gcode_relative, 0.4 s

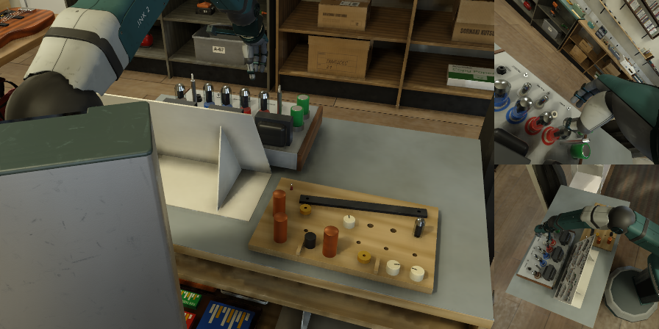R 679 -379 211, 1 0 -100, 84 -54 1, 34, tips 15 22 124, 24 71 126, 7 72 125. Base. Camera -492 -138 767, 80 -14 -59, -20 -98 -3

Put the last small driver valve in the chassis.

G91 G1 X-87.5 Y-43.1 Z7.3 A-0.2 B-0.1 C-7.2 S34.3
